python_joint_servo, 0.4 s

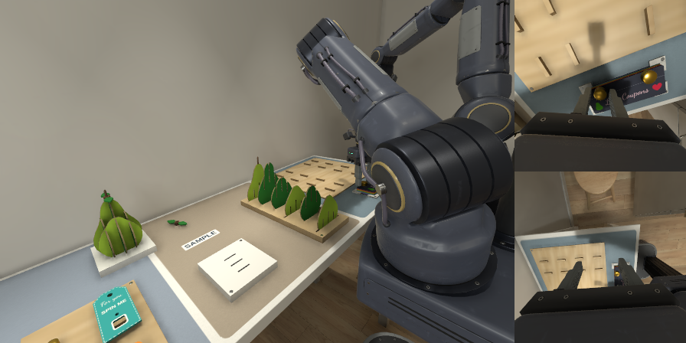R joints -15 11 -46 95 -11 68 -117, 380 -433 206, 0 0 -100, -100 0 0, 67. L joints -37 67 28 86 -46 58 63, 318 -198 28, 0 0 -100, -43 -90 0, 33. Torso joints 505. Base. Camera -4 543 343, 72 -61 -32, -66 -74 -8
right.servo_j([-0.263, 0.183, -0.804, 1.657, -0.187, 1.179, -2.041])
right.gripper.move(0.067)
left.servo_j([-0.654, 1.177, 0.492, 1.508, -0.808, 1.015, 1.092])
left.gripper.move(0.033)
torso.move(0.505)
base.move(0.000, 0.000, 0.000)

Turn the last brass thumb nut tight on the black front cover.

right.servo_j([-0.262, 0.184, -0.804, 1.658, -0.187, 1.177, -2.041])
left.servo_j([-0.767, 1.130, 0.315, 1.512, -0.621, 0.927, 1.855])
